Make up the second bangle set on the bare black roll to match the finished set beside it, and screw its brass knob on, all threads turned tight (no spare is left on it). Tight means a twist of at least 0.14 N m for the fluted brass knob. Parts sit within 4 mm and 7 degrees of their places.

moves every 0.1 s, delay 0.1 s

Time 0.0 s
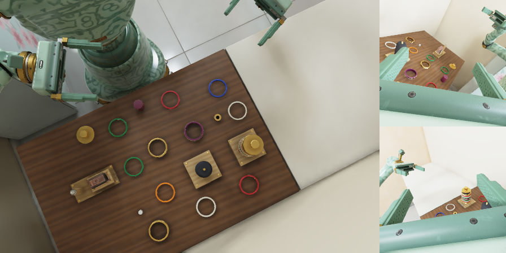C582 R451669304599509496496494400110e346711286 L537694340436514424424475560110e538718438

hold
B500502500
B499508500
L501500501 B498517500
R502499502 L502500502 B498525500
B497532500
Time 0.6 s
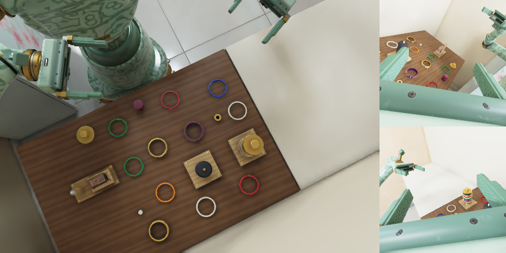C582 R455669306599509496496494400110e349711287 L541694342436514424424475560110e541718439

B497539500
R500500501 B496544500
B496547500
B496549500
B496549500
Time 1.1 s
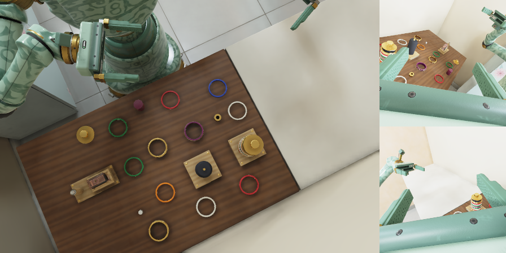C582 R476669316599509496496494400110e369711297 L562694352436514424424475560110e561718449

B495547500
B496545500
B496541500
B497535500
B498528500
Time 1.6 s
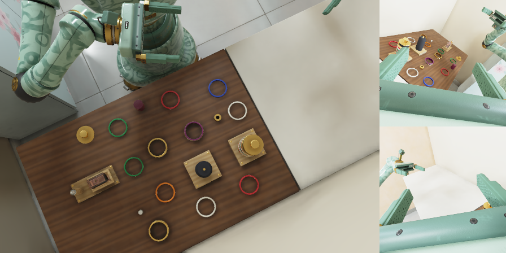C582 R498669326599509496496494400110e391711308 L584694363436514424424475560110e583718459

B498520500
B499512500
hold
hold
hold
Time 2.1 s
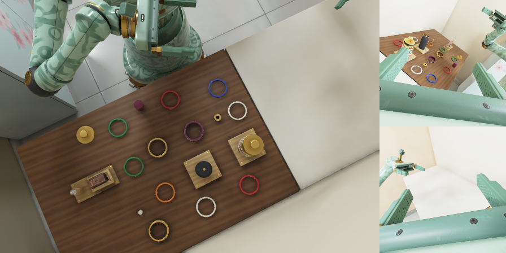C582 R505669329599509496496494400110e400711312 L590694366436514424424475560110e591718463

hold
hold
hold
hold
R500501500 L500501500
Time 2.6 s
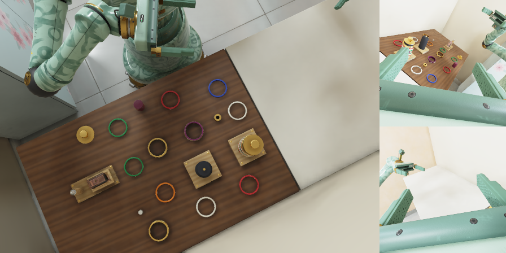C582 R505669329599509496496494400110e400711312 L590694366436514424424475560110e591718463

R500507499e502509498 L500507500e500513495
R500515499e505518495 L500515499e500527491
R501522498501500500500e506525493 L500522498501500500500e500536489
R501526498e505527493 L500527498e499537490
R500528500e504529493 L500527500e498537491
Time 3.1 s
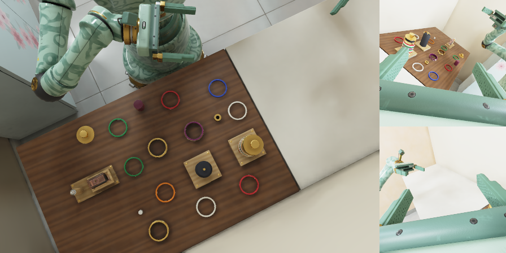C582 R505677328599509496496495400110e401718310 L590702365436514424424474559110e591728460

R499525501e505526492 L500524501e498534492
R500521501e506523491 L500521501e499532492
R500520501e506521491 L499521501e499530492
R499520501e506521491 L499520501e499530492
R499517503e507519490 L499517502e500529492
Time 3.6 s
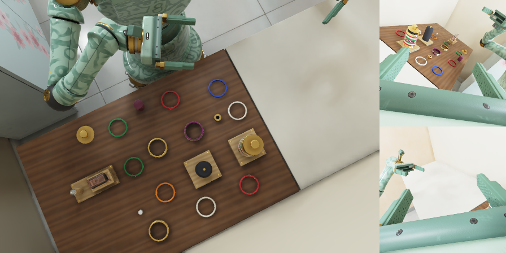C582 R505690328599509496496495400110e403732305 L590715365436514424424474559110e590746456

R499511503e509513490 L499511502e501525492
R499503503499500500500e506505494 L499504502499500500500e501514494
L499499502
hold
hold
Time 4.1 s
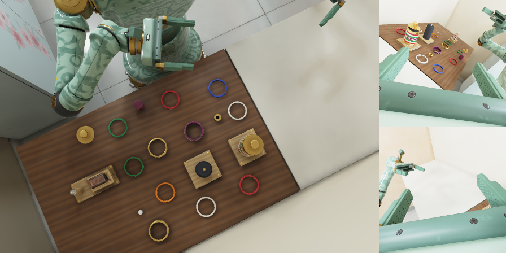C582 R505694329599509496496494400110e407737302 L590719366437514424423475559110e590756453

hold
R495504495502503502500 L497510495501500500476
R488508490504506504500 L492518490501500499500
R482512483506509506500 L483522478502499498500
R478515478508512508500 L475522466503499497500
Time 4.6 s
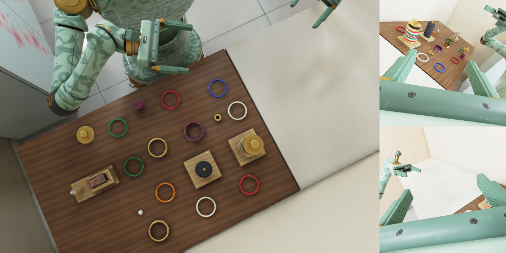C582 R501696326599514490490498400110e404737302 L588724363437515424423475559086e589758453

R475517476508513509500 L469519460503498496500
R474518475508514510500 L466515459504498495500
R473518475509514510500 L464512460504498495500
R474518476509514510500 L464511460504497495500
R476516478508512509500 L467509465504497495500
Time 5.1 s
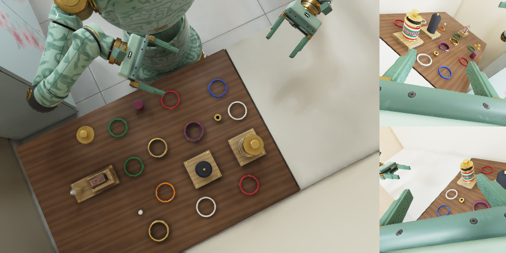C582 R488706313590533470465510407110e389733305 L570733341440525424420477555086e594754448

R479514481507511508500 L471508470504498496500
R481512483506510507500 L473507473503498496500e514472479
R482511485506509506500 L476507476503497496500e509491473
R483511485506509506500 L476506477503498496500e504512465
R483512485505509506500 L476506476503498496500e500520459
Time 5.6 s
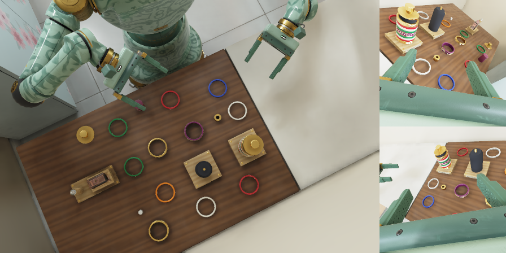C582 R477713303577548459447516417110e380730308 L555738326446535424416480551086e602740436

R479513482506511507500 L470507472504498496500e497521449
R474516479508513509500 L463510468505497495500
R472518477509514510500 L459511464506497493500
R472518477509514510500 L458510465506497493500e486502434
R471517478509514510500 L457510466506497493500e483497438
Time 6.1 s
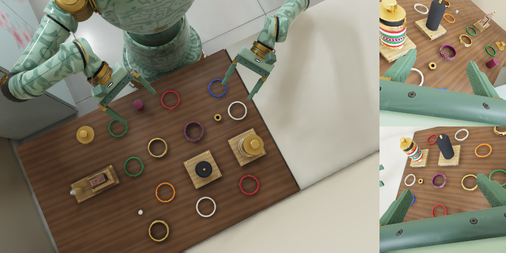C582 R464722292559565452427516434110e373726312 L536743309452547426413484546086e599750408

R471517479509514510500 L457511467505497493500
R471517478509514509500 L457512468505496493500
R471517478509514509500 L457513469506496494500
R472517479508514510500 L457513470505497494500
R472516479508514510500 L456513471505497494500
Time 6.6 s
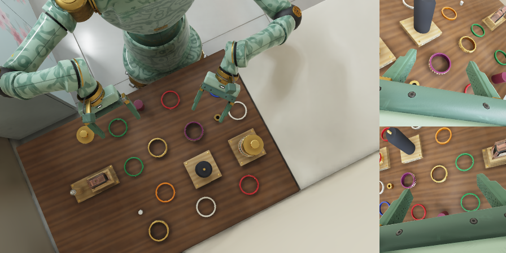C582 R448731280533582453410512457110e369723314 L513750292463559429409490540086e586748376

R472516480508513510500 L455514472505497494500
R473515481508513509500 L454515472505498495500e460483462
R479512486507511507500 L454516473504498495500e462474467
R486507490504507505500 L455516475503497495500e460470470
R492503495502504503500 L456517478503498496500e457475475
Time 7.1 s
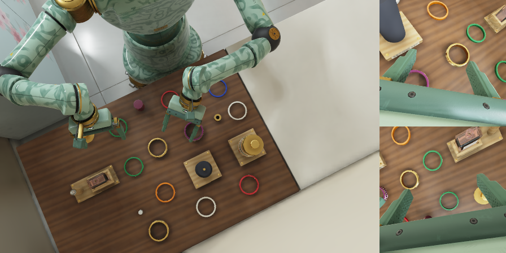C582 R435739271510592461402502479110e368720315 L489759277472569433407497536086e564740355

L458519480503498497500e456482480
L468518485502498498500e464490487
L480515491e476496493
L491508496e488498497
L497502499500500500500
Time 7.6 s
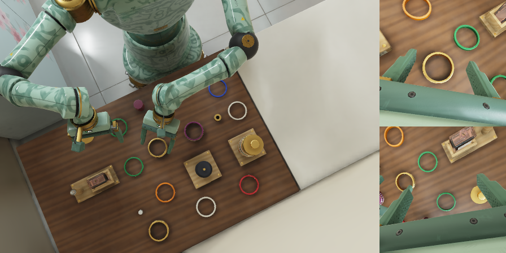C582 R434740270508592462402500482110e369719314 L472768268477573435406500533086e545732346

hold
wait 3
R500499501
R500499502 L501499501
hold
hold
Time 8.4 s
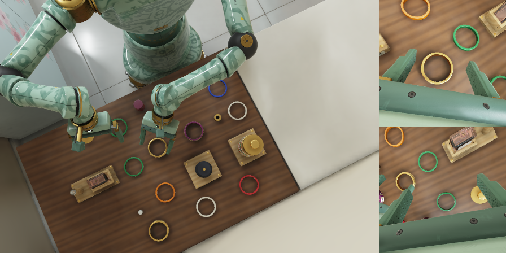C582 R434740270508592462402500482110e369719315 L472769268477573435406500533086e544731345

hold
R500499500 L500512500
L500524500
L500528500
L500525500e498511501
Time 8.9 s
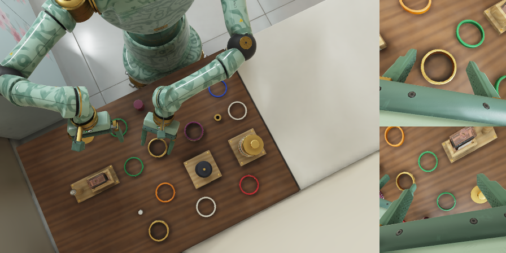C582 R434740270508592462402500482110e369719315 L472775268477573435406499533086e544735346

L499517501e499503500
L500509501e500498499
hold
hold
hold
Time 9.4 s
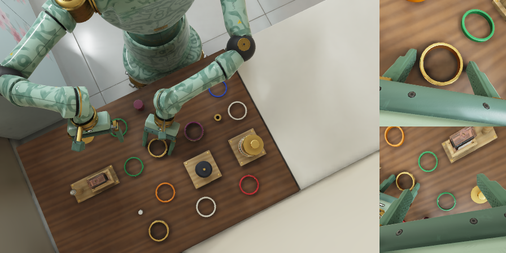C582 R434740270508592462402500481110e369719314 L472782268477573435406500533086e543737346

L499500501500500500469
hold
L500499501
L500499500
L500494500
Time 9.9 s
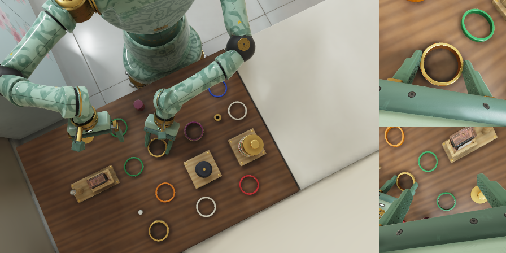C582 R434740270508592462402500482110e369719314 L472782268477573435406500533069e543737346

L500484500
L505471499500499500500
L511460496500497500500
L519456492500496500500
L526457488500496500500
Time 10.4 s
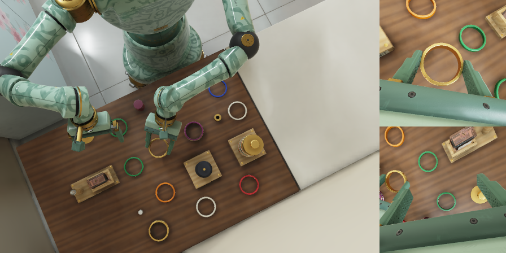C582 R434740270508592462402500482110e369719314 L475768267479573435405500531069e545730345

L532461485500496500500
L537464482500495500500
L540468481500495500500
L542472480499495500500
L542476480499495500500
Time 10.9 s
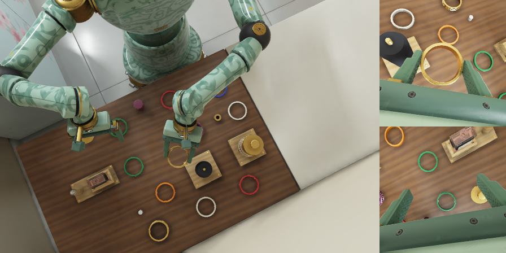C582 R434740270508592462402500482110e369719314 L494749257484573433403499523069e551719347

L543481480500496499500
L536489484500497499500
L524500489499498500500
L513505494499498500500
L505504498
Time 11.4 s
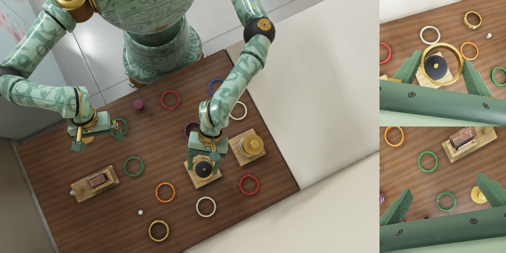C582 R434740270508592462402500482110e369719314 L512744248488573432401500517069e553716348

hold
L500499501
hold
R504501504499500500476 L500504501
R510504510 L500513502
R518508517498500500500 L501523501
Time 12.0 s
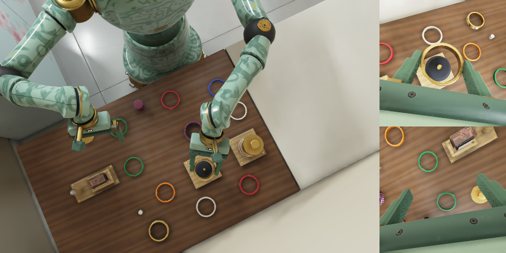C582 R435740271508592461402500482098e369719314 L513745248489573432401500516069e554717348

R527512524496500499500 L501531501
R533514529495500499500e514498491 L500535501
R536515531494500499500e519493489 L500537501
R536516531494499498500e525493488 L500536501
R536517531493499498500e528490487 L500536501
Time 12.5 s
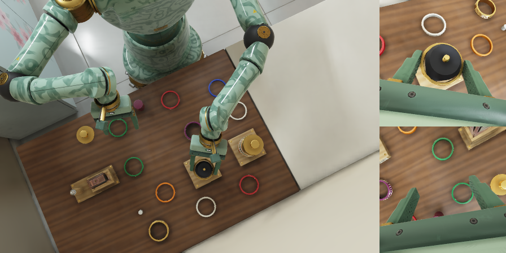C582 R449747283508589454402500482086e376719310 L513762248489573432401500516069e555726348

R536517531493500498500e534483487 L499531501
R536516531493500498500e541479488 L500521501
R535518531493499498500e549478491 L500513501
R535519531494499498500e555477494 L500508501
R533520530495500499500e558478497 L500503501500500500517
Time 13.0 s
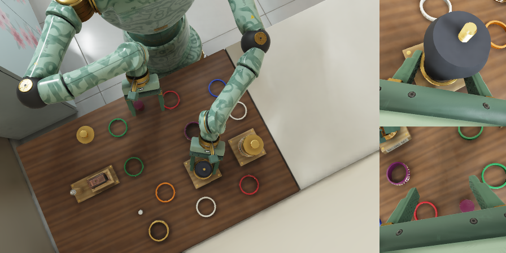C582 R469757299511581442402500481086e397710303 L513777248489572432401500516069e554735349

R531522528495500499500e560480502 L500500501
R525521522496500499500e551487505
R516518514498500499500e535492506
R507513508e517496503
Re507499502
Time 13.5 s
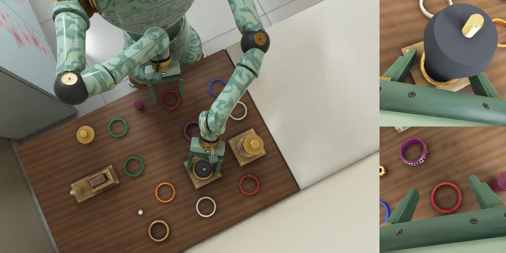C582 R484768311512575435402500482086e425701304 L513778248489573432401500516086e554735349

R500501501500499500500
hold
R500499501
R500505501 L500496505
R499517500e506504500 L502490513
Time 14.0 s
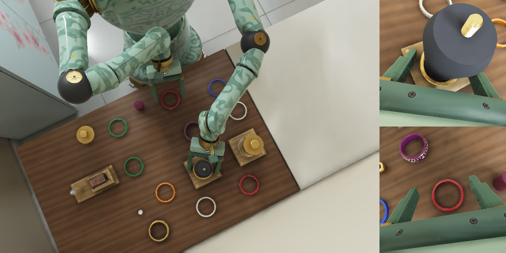C582 R484769312512575435402500481086e426700305 L513778248489573432401500516086e554735349

R498525500e510503501 L506484523501501500500
R499525501e513502502 L512479534501502500500
R500519501e511502502 L519481542502503499500
R500511501e506499501 L525483545503505499500
R499505501500500500469e502498500 L527487546504505499500
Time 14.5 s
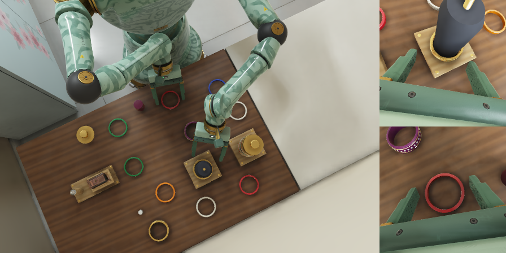C582 R484781312512575435402500481086e432702305 L518770262488573433402500519086e570730356

Re501499500 L529490545505505499500
L531492545505506499500
L532494545505506499500
L532498544504505499500
L531502542504504499500
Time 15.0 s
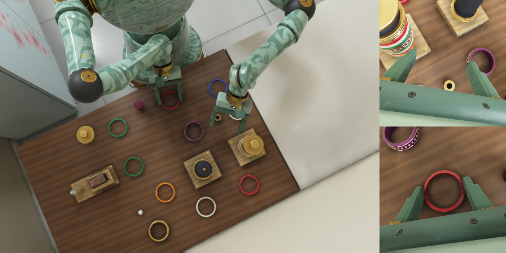C582 R484782312512575435402500481067e433702305 L534765286483578440404501528086e590726375

L526507534503504500500
L517511523502503500500
L509511512
L503506505
hold
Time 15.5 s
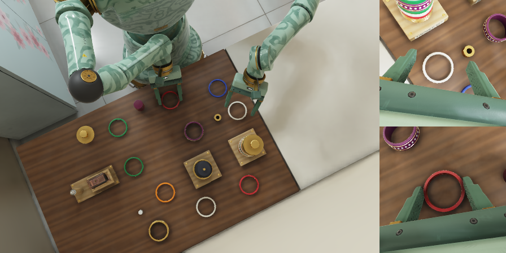C582 R484782312512575435402500481067e433702305 L546769302480581444406500533086e599727391

hold
hold
R501490499
R502480497500499500500
R506471488500496500500
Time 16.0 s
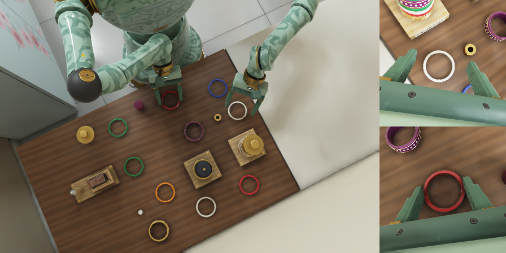C582 R484779312512575435402500481067e432701306 L546769302480581444406500533086e599727391

R511466476500494500500
R515467468500492500500
R517470464500491499500
R518472461500490499500
R519473460499489500500e482497500
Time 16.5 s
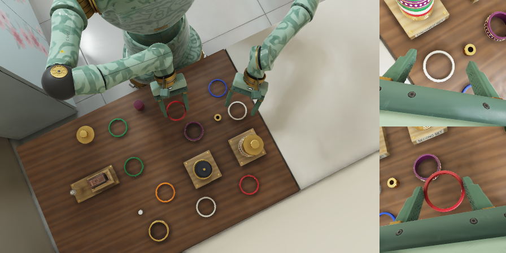C582 R491763296521576438405500468067e419694306 L546769302480581444406500533086e599727391

R519475459499489500500e487498500
R520476459499489499500e492503499
R520478458500489499500e495505498
R520479458500489499500
R521480458499489499500
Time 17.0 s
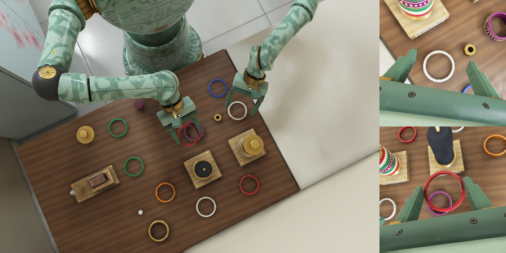C582 R502751274533576444414500449067e413695305 L546769302480581444406500533086e599727391

R520483458499490500500
R520486459499491500500
R519490461499493500500
R514497471499495500500
R509504482
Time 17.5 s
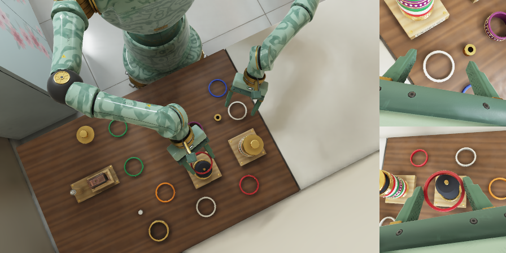C582 R512743251542576450423500436067e420699304 L546769302480581444406500533086e599727391

R504505492
hold
hold
R500500501500499500500
hold
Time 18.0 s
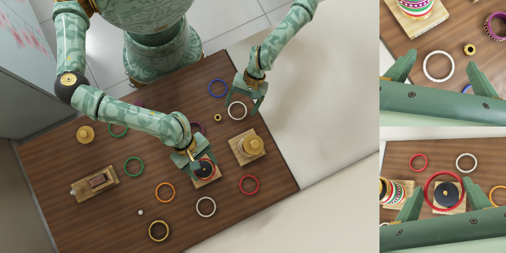C582 R514745248543575450424500435067e423702304 L546769302480581444406500533086e599727391

hold
R500510501
R500523501
R500534501
R500538501 L500501500
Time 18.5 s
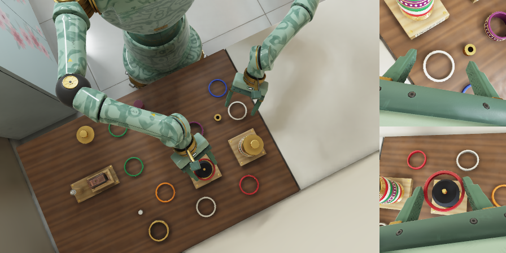C582 R514752248543575450425500434067e423705303 L546769302480581444406500533086e599727391

R500540501500500499500 L500511500
R500540501 L500522501501500500500
R500533500 L499526501
R500524500 L500523500
R499514501 L500515501
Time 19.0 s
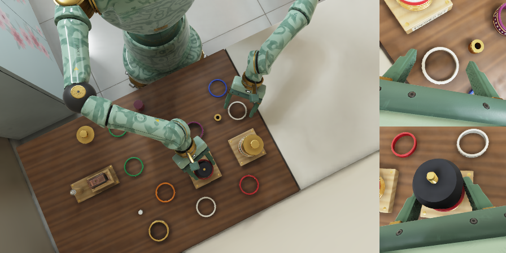C582 R514772248543575450424500435067e424716301 L546779302480581445406500534086e598731391

R499507501 L500508501
L500503501
R500500501
hold
R500499501500500500519 L499499500500500500469
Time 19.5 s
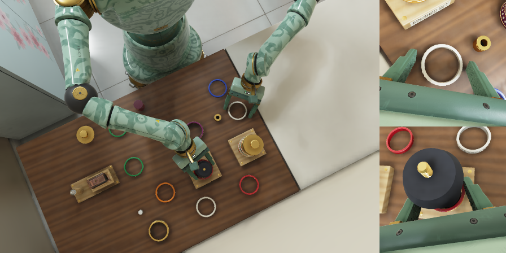C582 R514775248543575450424500435067e424718301 L546782302480581445406500533086e598733391

hold
hold
L500499501
R499498501 L500498501
R494493506e493490500 L500492502
R487488513500501500500 L500483502500499500500
